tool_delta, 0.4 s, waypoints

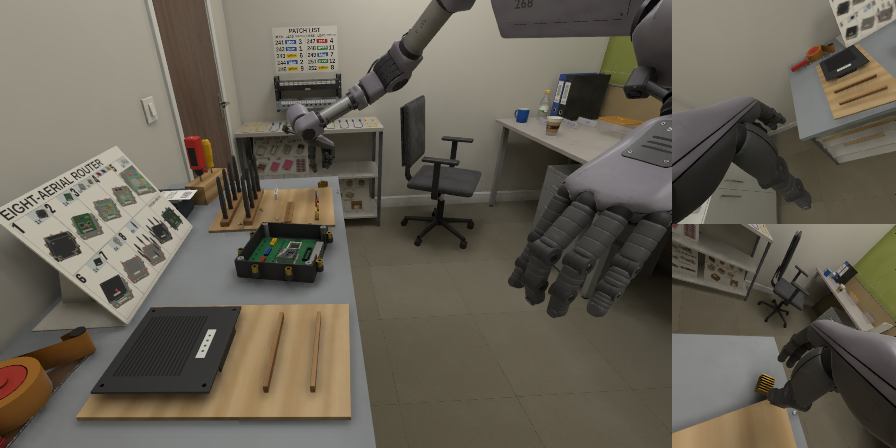R -73 424 1252, 0 100 0, 62 0 78, 41, tips 15 19 125, 23 75 126, 5 75 125, -11 40 66, -27 38 60. L 217 194 263, 0 100 0, 95 0 31, 96, tips 15 12 123, 26 -105 124, 5 -106 125, -16 -106 122, -40 -102 103. Base. Camera 1366, -2 47 88, 100 3 0

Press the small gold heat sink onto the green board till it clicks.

R500503502500500502500t500500500i500500500m500500500r500500500l500500500 L499499500500500500500t500500500i500500500m500500500l500500500 B500500500
